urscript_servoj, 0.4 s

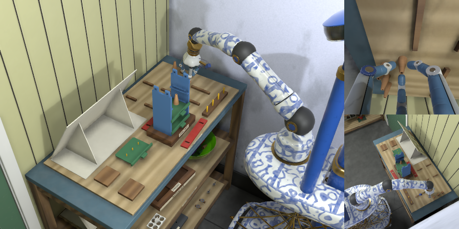R joints 12 56 -14 55 14 61 -86, 679 -213 58, 16 -6 -99, 49 87 3, 29, tips 0 -23 147, 20 11 147, -20 11 147. Torso joints 500. Base. Camera -161 1246 1290, 40 -63 -67, -84 -54 0
servoj([0.2164, 0.9706, -0.2508, 0.9677, 0.2362, 1.0569, -1.4936])
rq_move(202)
set_thumb([0.000, -0.023, 0.147])
set_index([0.020, 0.011, 0.147])
set_middle([-0.020, 0.011, 0.147])
set_torso([0.500])
set_base([0.000, 0.000, 0.0000])

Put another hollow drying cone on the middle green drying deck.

servoj([0.2164, 0.9763, -0.2482, 0.9782, 0.2368, 1.0387, -1.4952])
rq_move(210)
set_thumb([0.000, -0.020, 0.147])
set_index([0.017, 0.010, 0.147])
set_middle([-0.017, 0.009, 0.147])
